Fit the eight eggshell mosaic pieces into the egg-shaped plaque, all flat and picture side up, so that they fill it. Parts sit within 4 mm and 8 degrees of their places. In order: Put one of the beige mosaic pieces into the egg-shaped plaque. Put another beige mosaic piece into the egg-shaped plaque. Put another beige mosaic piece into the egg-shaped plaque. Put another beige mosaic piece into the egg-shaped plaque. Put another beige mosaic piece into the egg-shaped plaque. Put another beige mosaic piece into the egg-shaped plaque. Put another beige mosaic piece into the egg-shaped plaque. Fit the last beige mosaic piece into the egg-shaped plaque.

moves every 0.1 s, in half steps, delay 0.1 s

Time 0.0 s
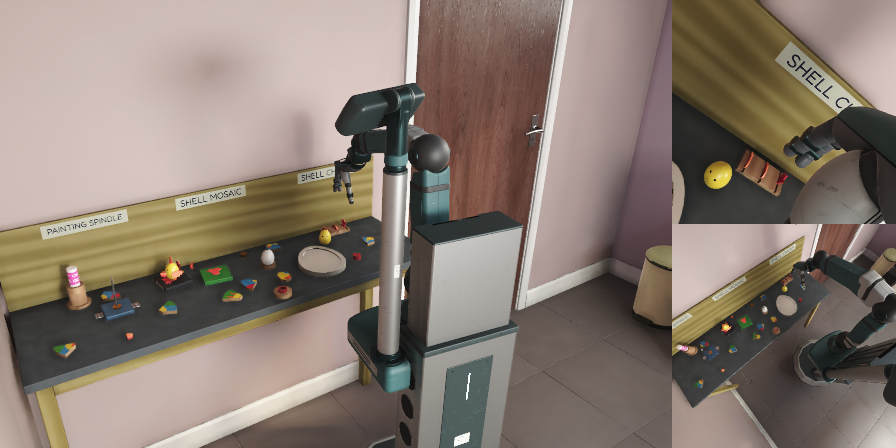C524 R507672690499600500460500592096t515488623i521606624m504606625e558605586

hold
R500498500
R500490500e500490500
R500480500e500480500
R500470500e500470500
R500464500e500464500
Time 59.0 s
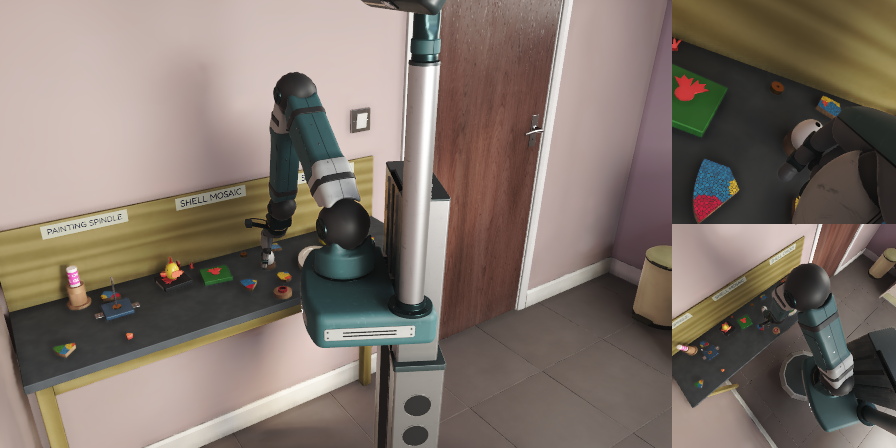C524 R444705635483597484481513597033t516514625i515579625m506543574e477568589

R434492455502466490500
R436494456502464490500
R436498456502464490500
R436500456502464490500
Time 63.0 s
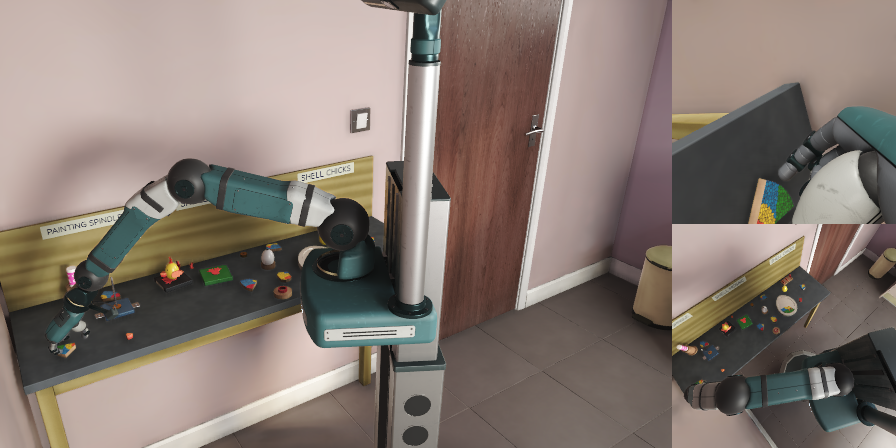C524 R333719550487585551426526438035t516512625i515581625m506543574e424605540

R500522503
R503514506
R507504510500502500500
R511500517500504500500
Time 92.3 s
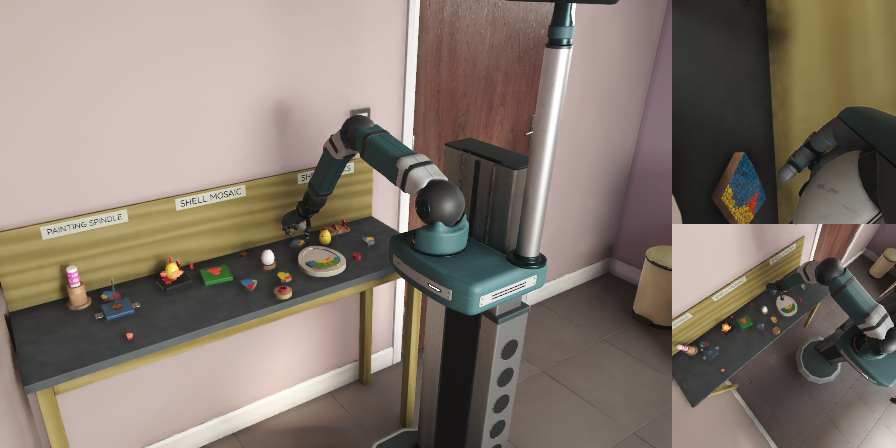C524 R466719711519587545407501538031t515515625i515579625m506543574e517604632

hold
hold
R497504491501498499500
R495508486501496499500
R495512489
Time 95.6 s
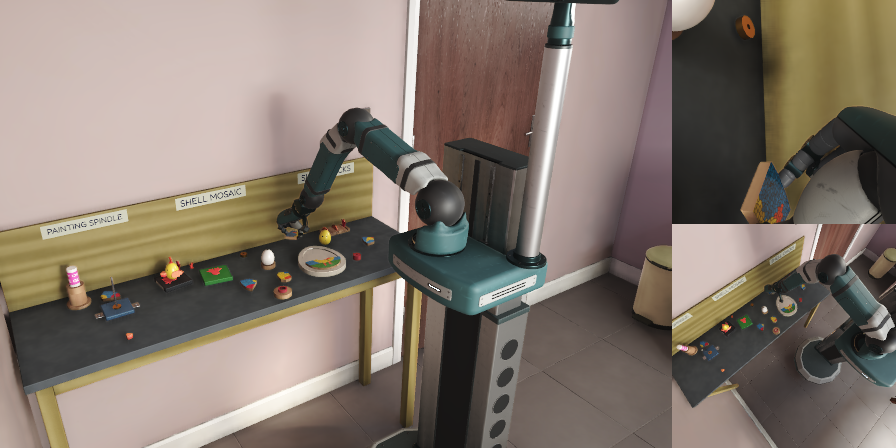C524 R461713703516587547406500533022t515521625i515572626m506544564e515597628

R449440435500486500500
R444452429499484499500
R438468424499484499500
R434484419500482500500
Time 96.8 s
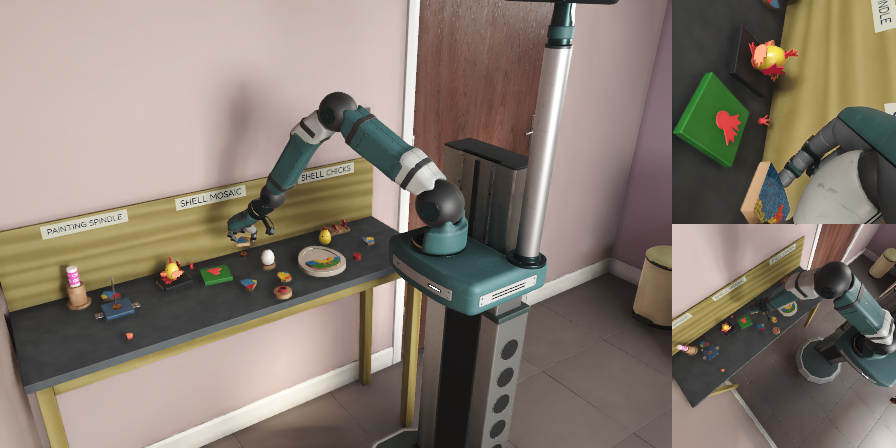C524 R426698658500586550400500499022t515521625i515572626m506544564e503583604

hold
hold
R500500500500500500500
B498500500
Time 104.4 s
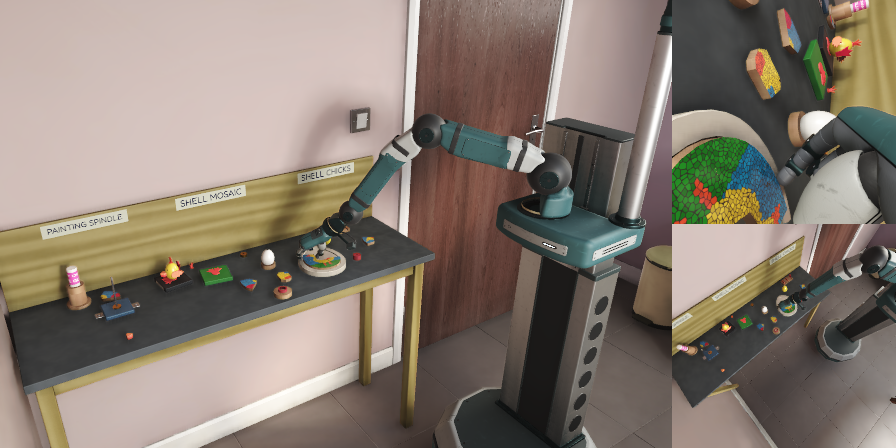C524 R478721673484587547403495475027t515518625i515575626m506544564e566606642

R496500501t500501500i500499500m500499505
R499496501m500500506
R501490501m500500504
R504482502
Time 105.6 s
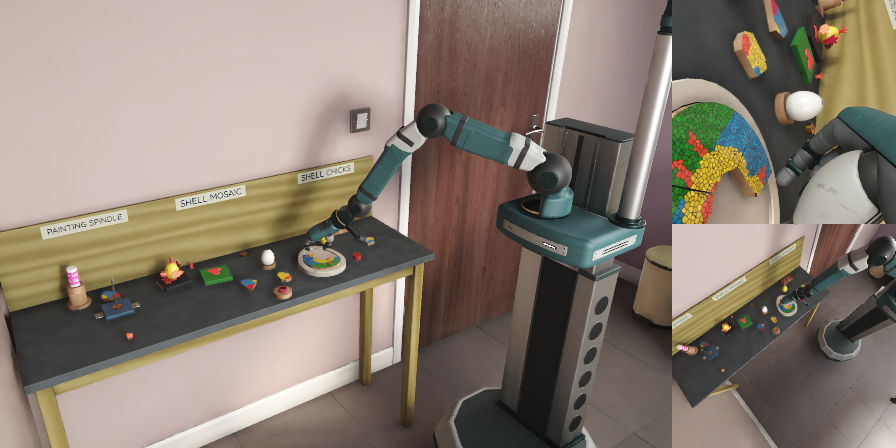C524 R486716679486586549402497478025t515519625i515574626m506543573e569599644

R579500554506502483500t500501500
R582500557506502483500m500501501
R582500560507500485500
R582502560507500485500
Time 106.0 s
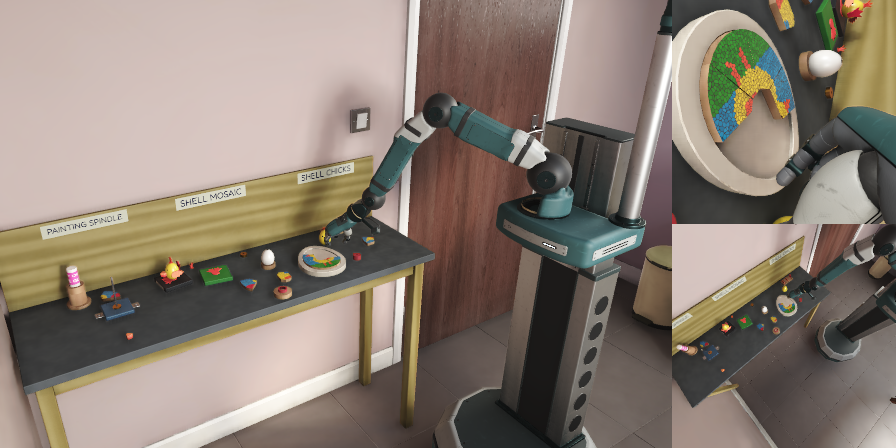C524 R503716691496584553403509479025t515520625i515574626m506543574e574593651

R582506557506500483500
R577508554506500483500
R570508550506500486500
R556506541504500490500
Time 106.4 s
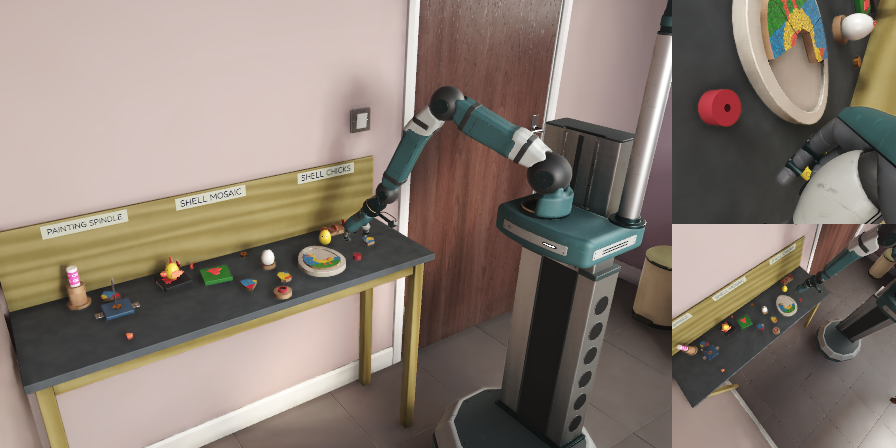C524 R520717703506581558404521480025t515520625i515574626m506544574e580590657

R540506528503500492500
R521504516
hold
hold
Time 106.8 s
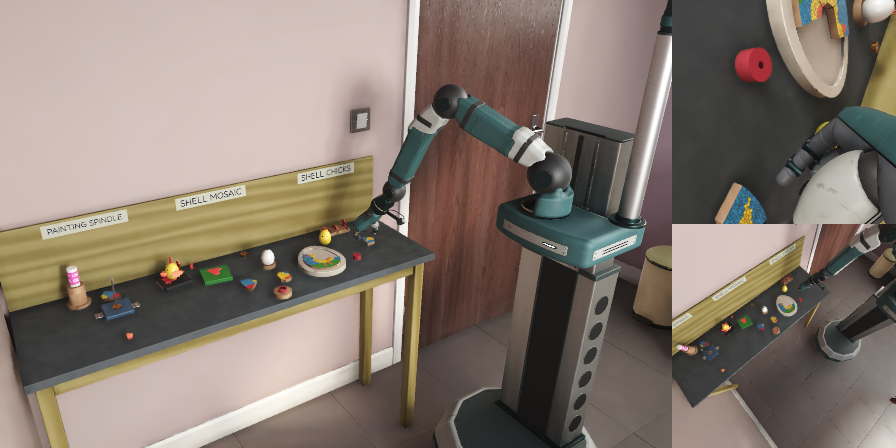C524 R527718709509580559405526480025t515520625i515574626m506544574e583589661

hold
R517502495t500495500i500505500
R530506491500502500500
R526508492
R514510495
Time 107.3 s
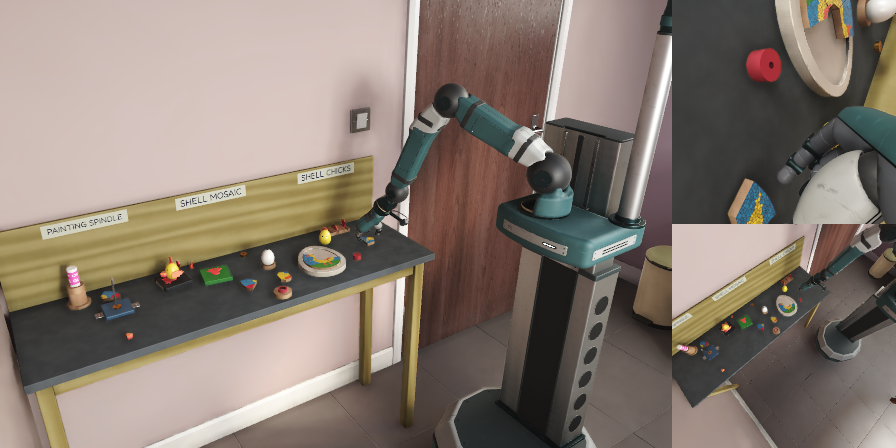C524 R530719708510580559405526481030t515516625i515578626m506544574e584589662

R506514497
R503518500
R504516502
R506512503500502500500
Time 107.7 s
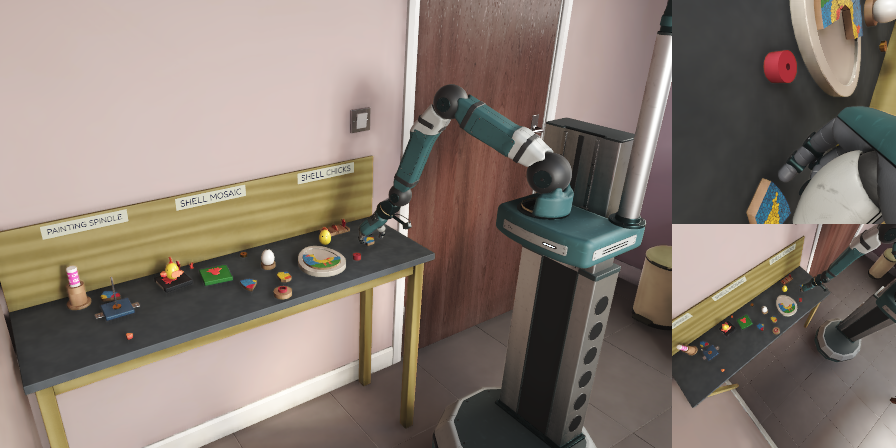C524 R532722707510580559405526481032t515515625i515579626m506544574e583590662

R511504503
R520500503500502500500
R530500505500504500500i501500500
R535500505500506500500
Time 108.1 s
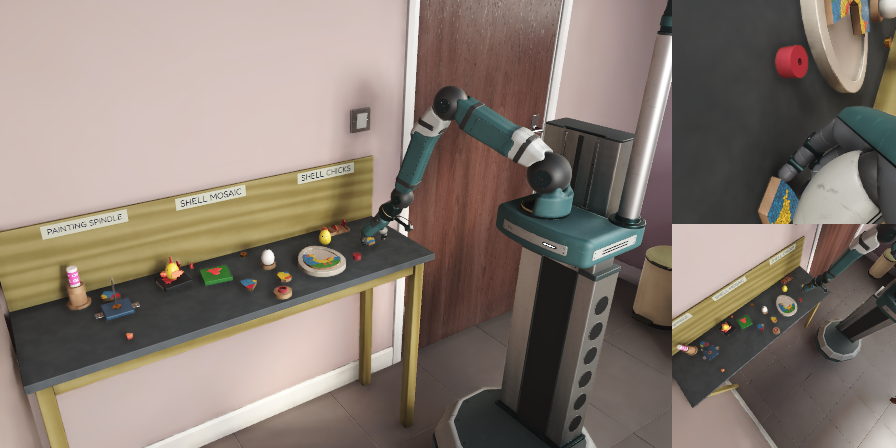C524 R535723708511580559405526482032t515515625i515579626m506544574e584591663

R537500509500506500500
R535502516500508500500
R532502522500508500500
R531500526500508500500
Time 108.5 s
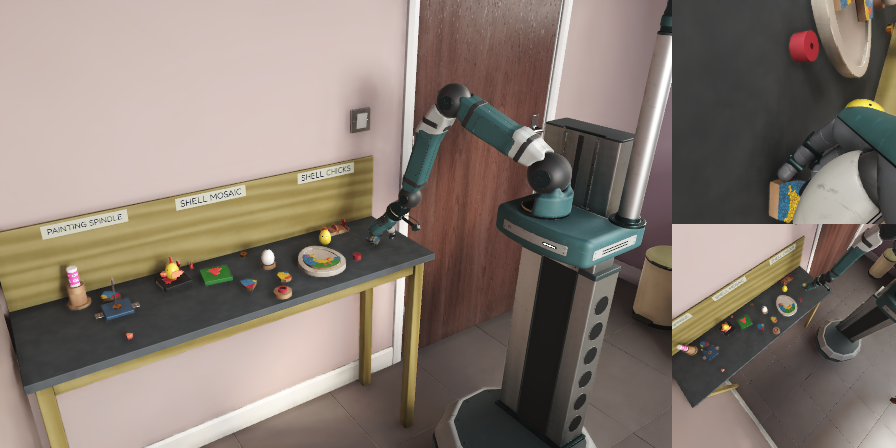C524 R542723710513580559404525487032t515515625i515579626m506544574e586589666

R526500530499508499500i500499500
R521500533499508499500
R516500534500506500500i500499499
R511498529501504499500
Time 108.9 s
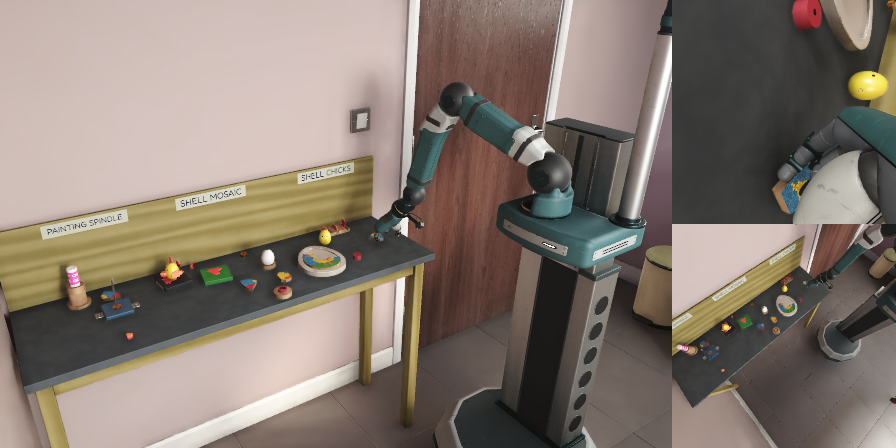C524 R547723716517580557404526493032t515515625i515579626m506544574e589589669

R507490516
R506482503i500501501
R502478496
R494474497
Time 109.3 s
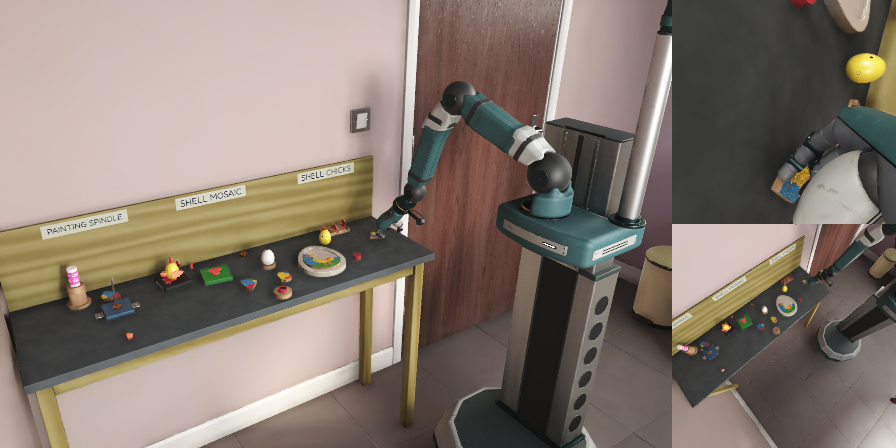C524 R549721719518580557404526495032t515515625i515579625m506544574e591588670

R489476500500500500500
R484478501500498500500
R479480504
R473488504500496500500
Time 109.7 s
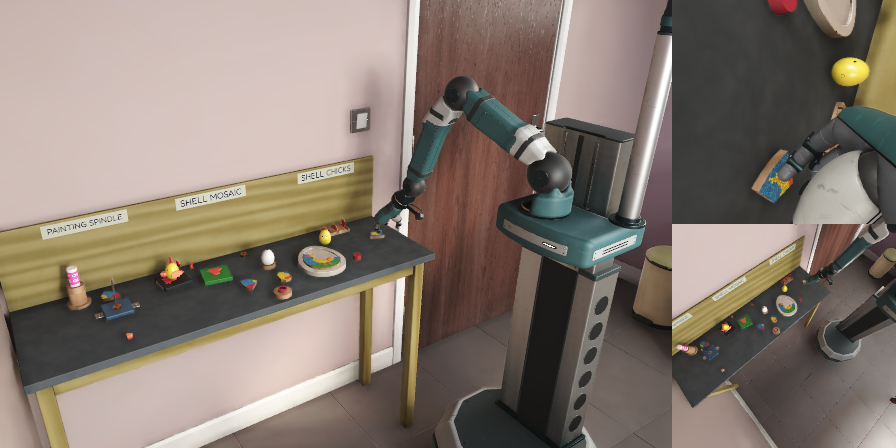C524 R547716719518580558404526494032t515515625i515579626m506544574e592585668

R470498504
R470508504500496500500
R473516504
R477520502500498500500
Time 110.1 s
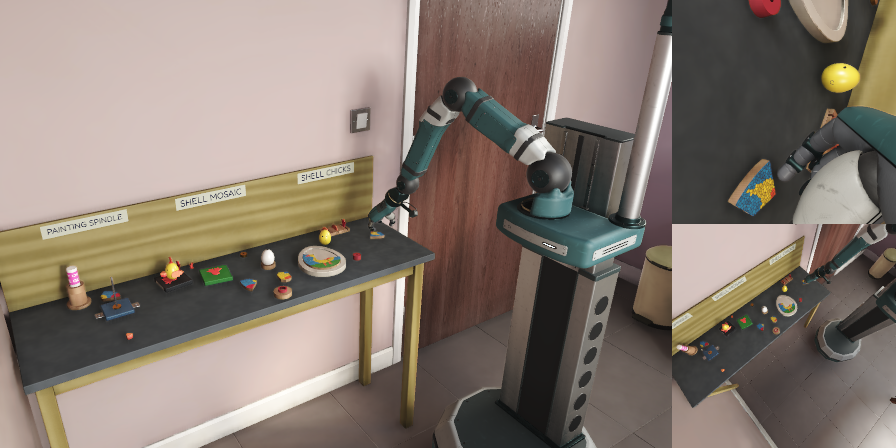C524 R541715720516580558404526491032t515515625i515579626m506544574e590586667

R487514501
hold
hold
hold
hold
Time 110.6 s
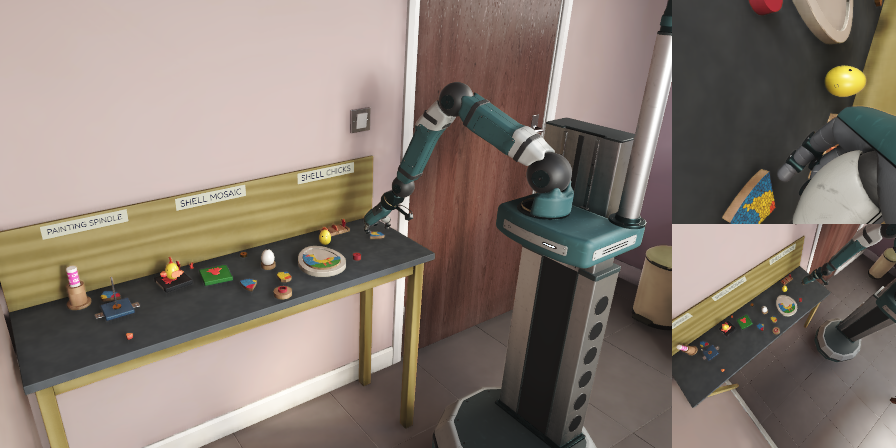C524 R538718720516580558404526490032t515515625i515579626m506544574e588589668

R493504507
R488508514
R490512513
R494512506
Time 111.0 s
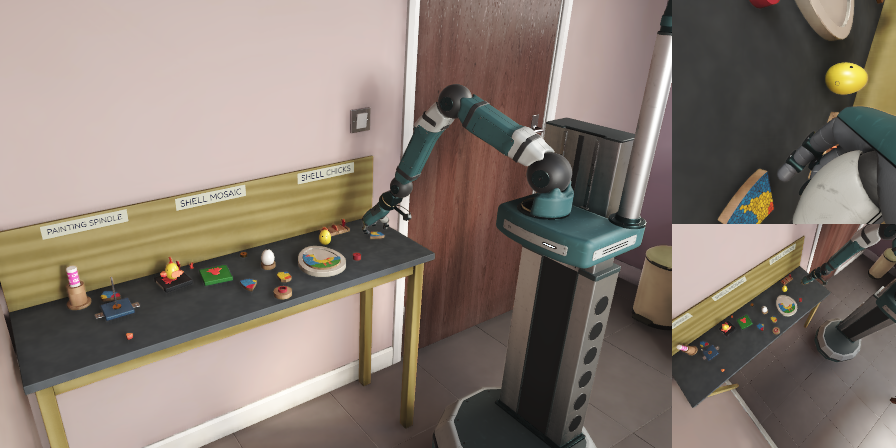C524 R536719722516580558404526490032t515515625i515579626m506544574e588591668

R499516501
R501518499
R504514499
R510506496
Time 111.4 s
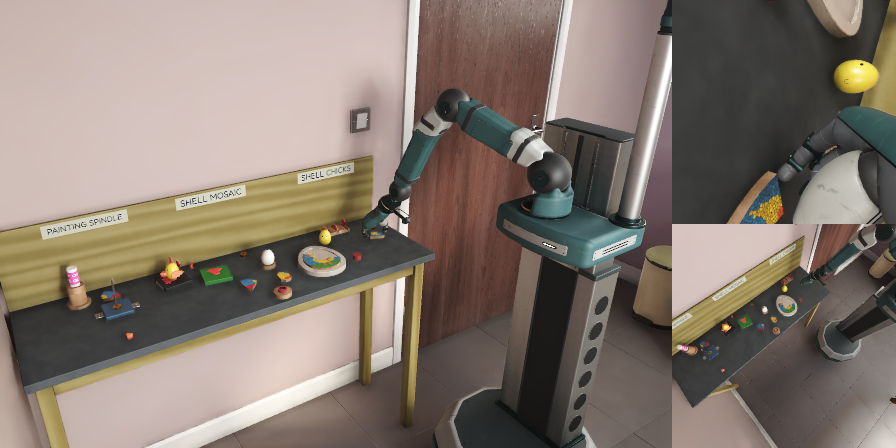C524 R536723722516580558404526490032t515515625i515579626m506544574e587594669

R519502490
R524500485500502500500
R529500486
R533500488500502500500i500500499
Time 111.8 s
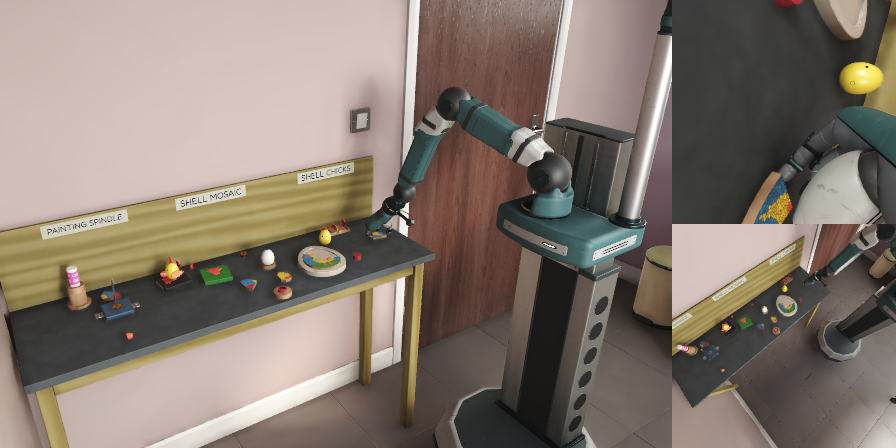C524 R540723720516580558404526491032t515515625i515579626m506544574e587593669

R537502489500504500500
R537500492500504500500
R535500499500506500500
R537500506500506500500
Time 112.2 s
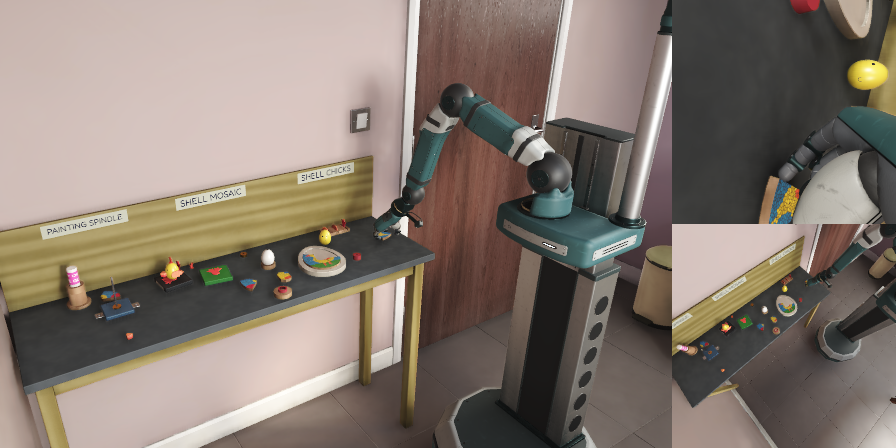C524 R548723718517580558403525494032t515515625i515579625m506544574e589590670

R538500511499506499500
R535500513499506499500
R528498515500506500500
R520496512500504500500i500500501
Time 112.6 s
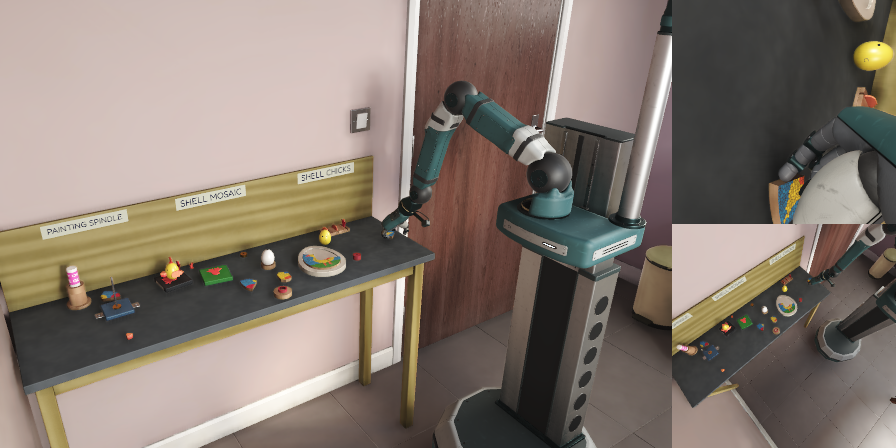C524 R555723721521580557403526499032t515515625i515579625m506544574e592589672

R511488506500502500500
R504480499
R499478496500502503500
R496478498500504506500
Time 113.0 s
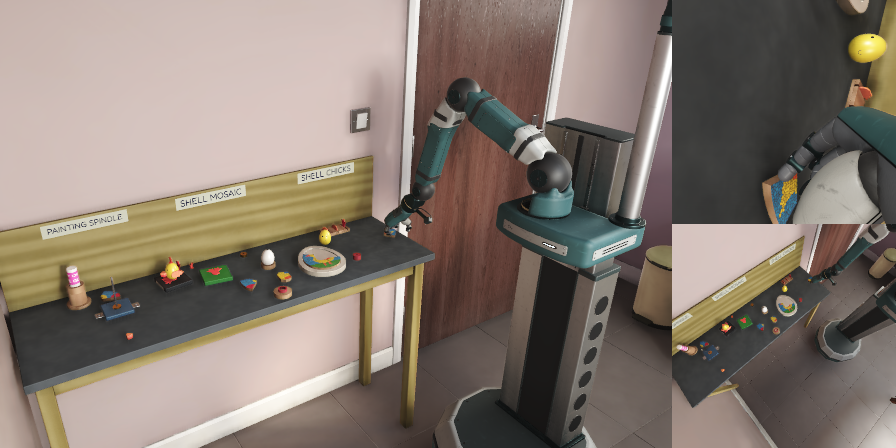C524 R557720721521580556403526500032t515515625i515579626m506544574e594587672

R490478507501508510500
R488480511501514516500
R484488515501518521500
R481500518502520526500
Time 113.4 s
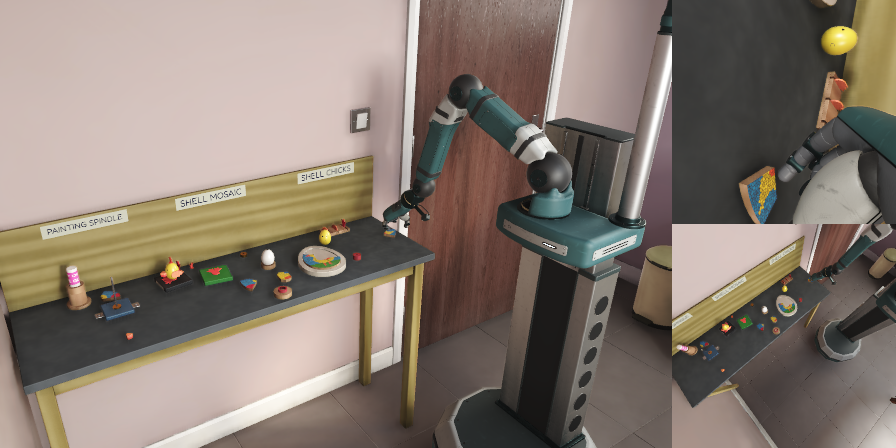C524 R555716723518582555402516508032t515515625i515579626m506544574e595584671

R483516517504516524500
R486526511504512518500
R491518505503506511500
hold
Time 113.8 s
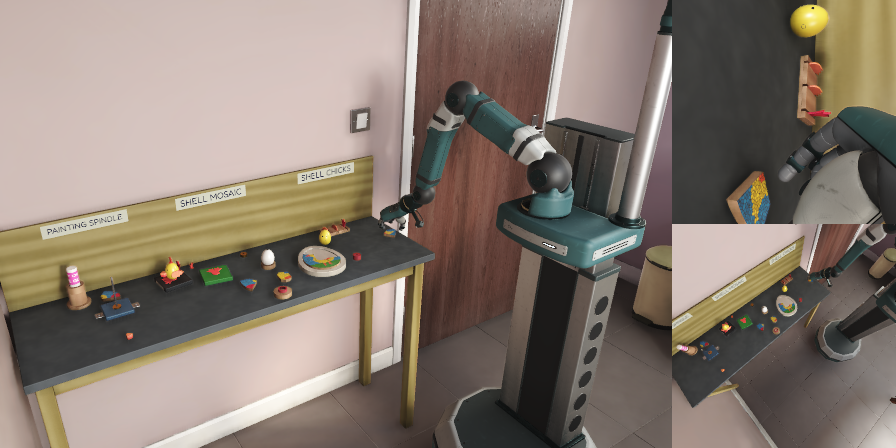C524 R551719726511583555402501519032t515515625i515579626m506544574e594589673

hold
R497500503491506503500
R494502506483514505500
R493502507477520505500
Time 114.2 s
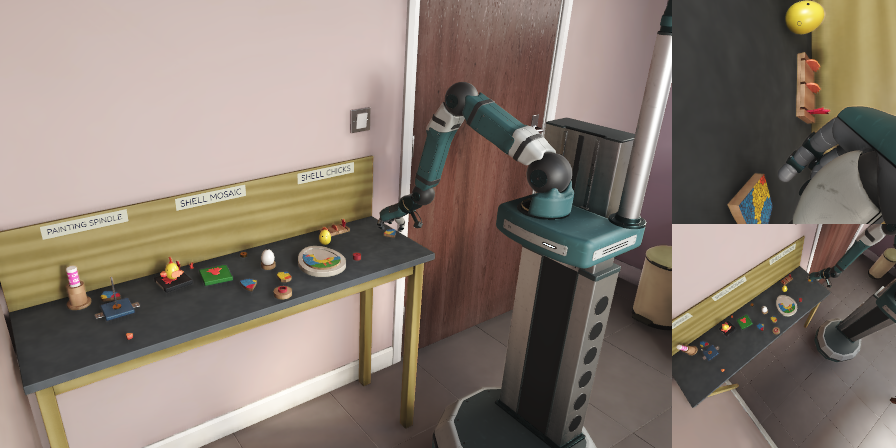C524 R550720726512585551403500523032t515515625i515579626m506544574e593590674

R494502506476522507500
R494500506481520507500
R496502504486516505500
R497508503491510503500
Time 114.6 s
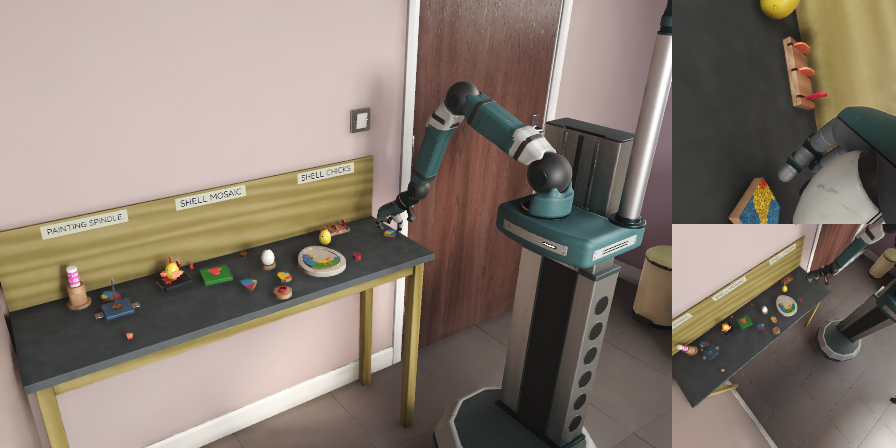C524 R549720727514593535407500537032t515515625i515579626m506544574e594590674

R500514500496504501500
R499516499499502501500
R497518500
R500514500
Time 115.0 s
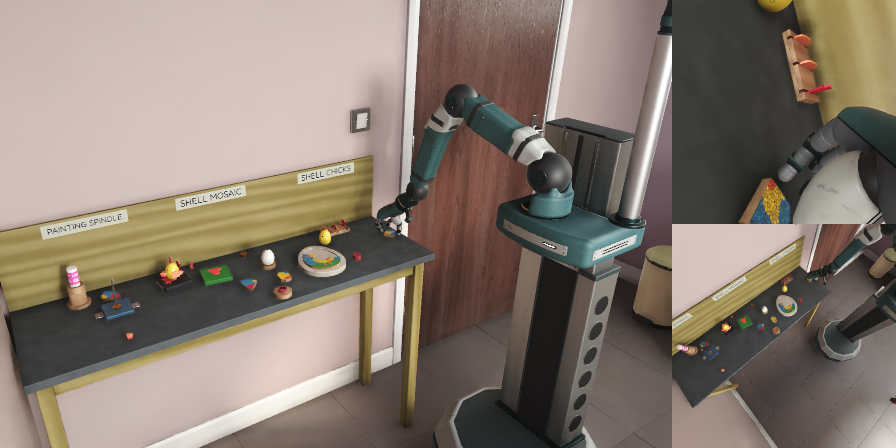C524 R549723727514594531408500540032t515515625i515579626m506544574e594592675

hold
hold
hold
Rt500505500i500494500
hold
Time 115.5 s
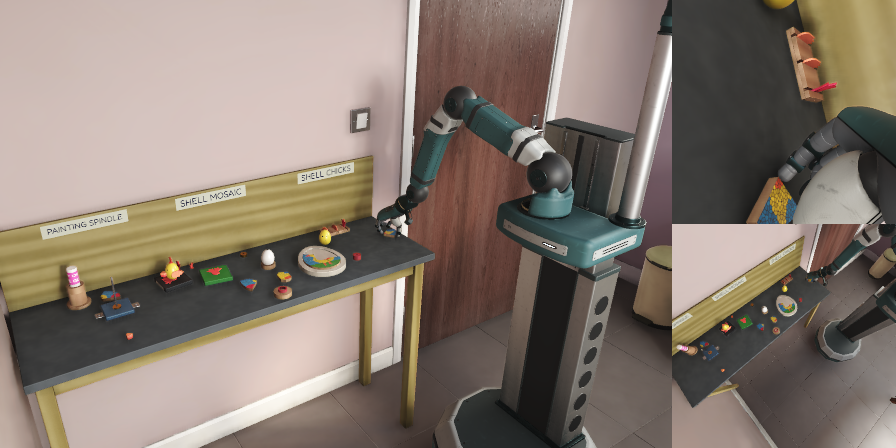C524 R549725727514594532408500540032t515515625i515579626m506544574e593593675

Rt500505500i500493500
Rt500505500i500493500
Rt500501500i500496500
Rt500504499i501495499m500500499
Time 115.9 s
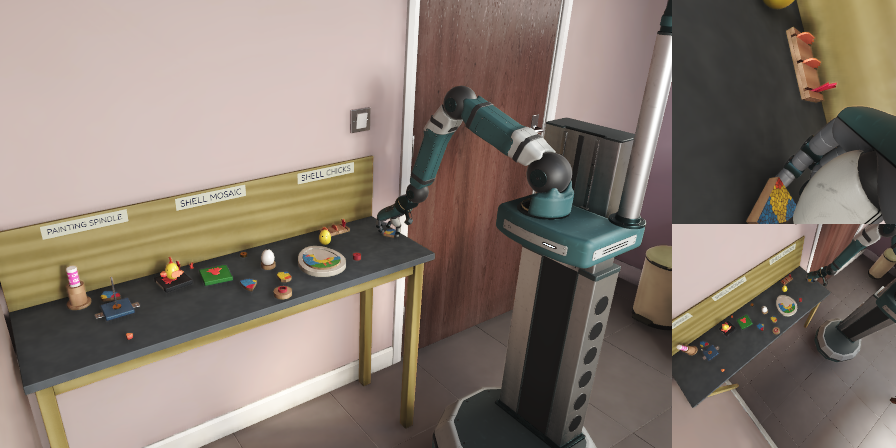C524 R549725727514594532408500540024t515519625i515572626m506544574e593593675

Rt500507498i501492498m500500497
Ri501493498
Rt501509499i501492499m500500497
Rm500500497
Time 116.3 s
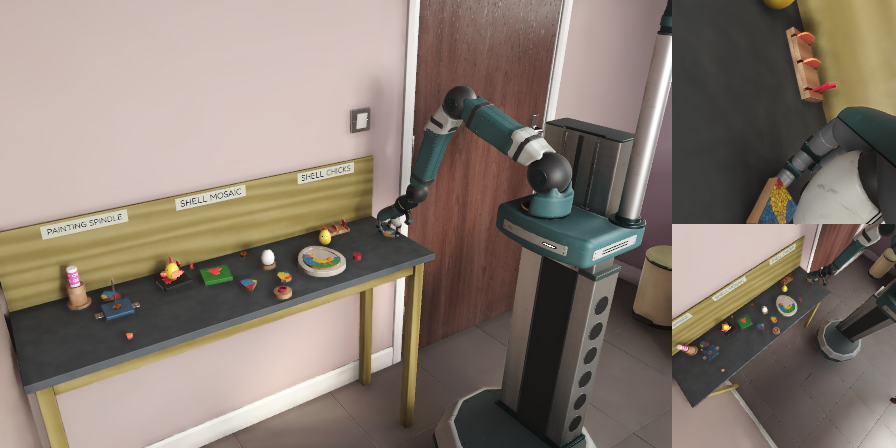C524 R549725727514594532408500540023t515519624i515571625m507544572e593593675

Rm500500497
hold
Rm500500497
R500500500504496499500
R499500499509490497500m500500497
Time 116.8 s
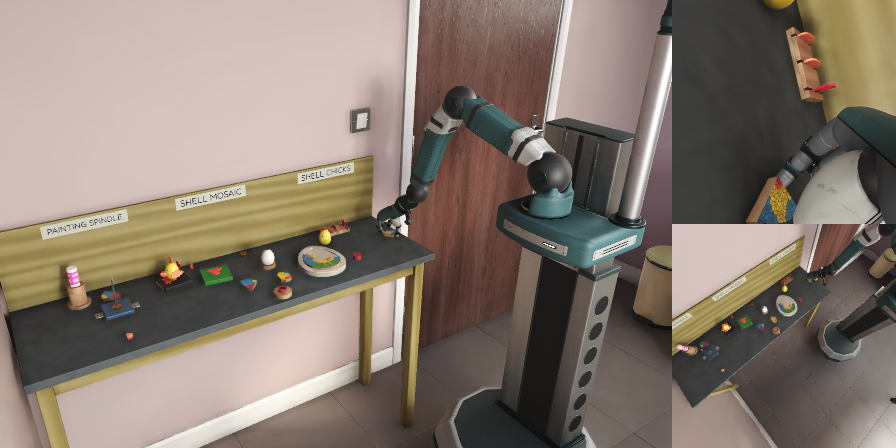C524 R549725727514594532408500540023t515520625i515571626m507544568e593593675

R500500497511486495500
R500500497511486495500
R500502497516484496500
R502502496521480493500
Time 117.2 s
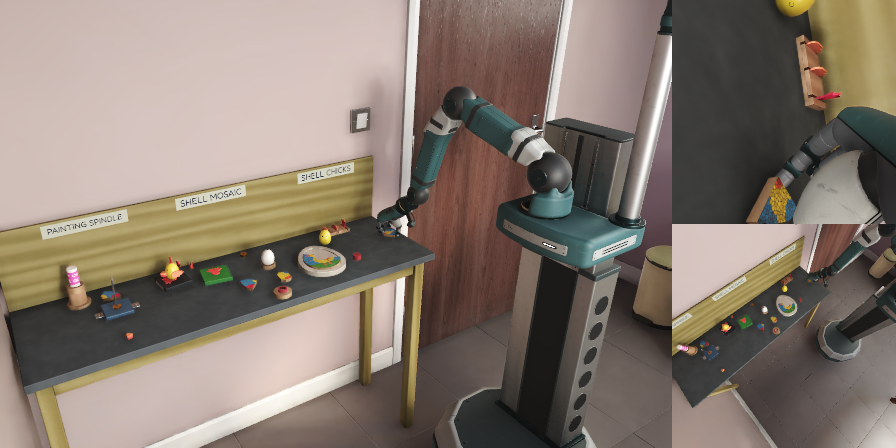C524 R549725727514591540405500532023t515520625i515571626m507544565e593594675

R502502496526478492500
R502504496527478494500
R502504496521484496500
hold
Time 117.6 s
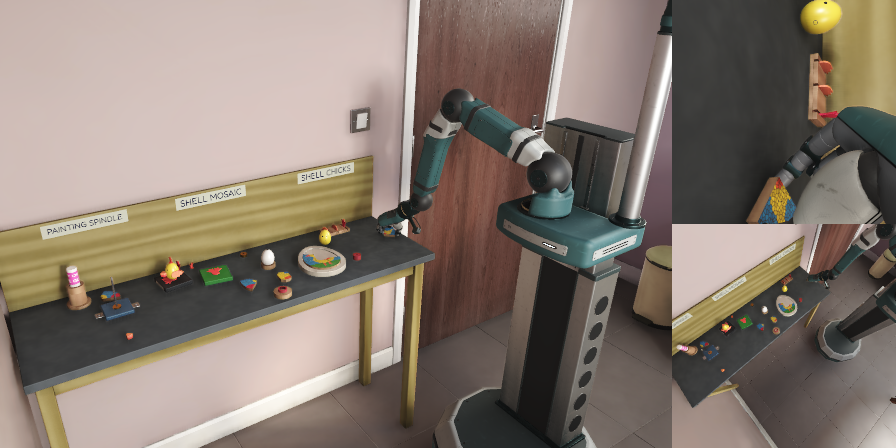C524 R549725726510581557401500517023t515520625i515571626m507544565e591596675

R500500500503498500500
R500500500
hold
R500494500496502501500
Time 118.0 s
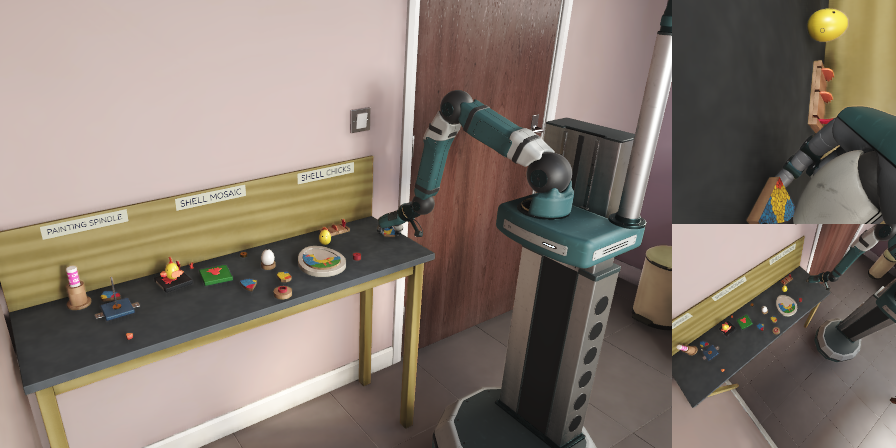C524 R549725726508579561401500513023t515520625i515571626m507544565e591596675

R499480501490506501500
R496472498487508501500
R490476493490504501500
R482482484
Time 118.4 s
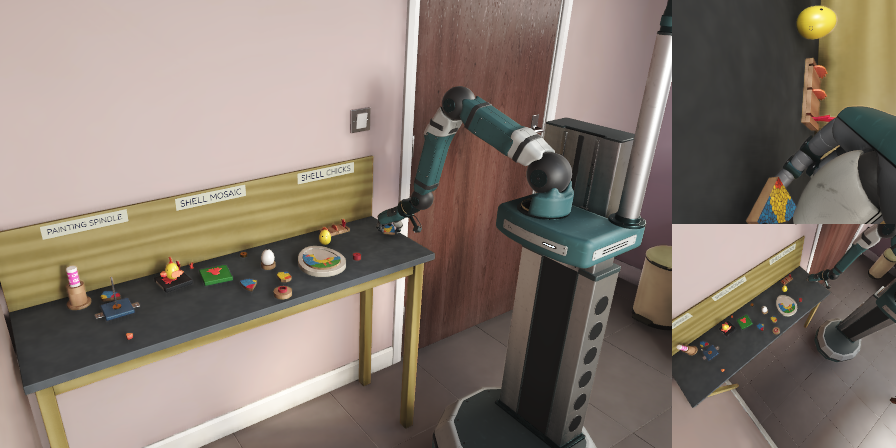C524 R549721726510582556401500517023t515520625i515571626m507544565e592593674

R474484475497496500500
R460480461497490500500
R442476445499486501500
R429476432499482501500
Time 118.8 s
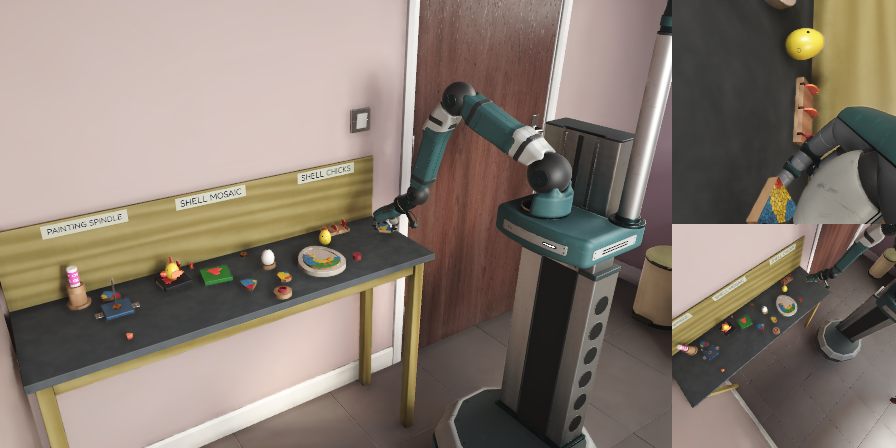C524 R543718720508584554401500514023t515520625i515571626m507544565e590589670

R424482426497480500500
R421488423497480500500
R418494423497480500500
R418498423497482500500
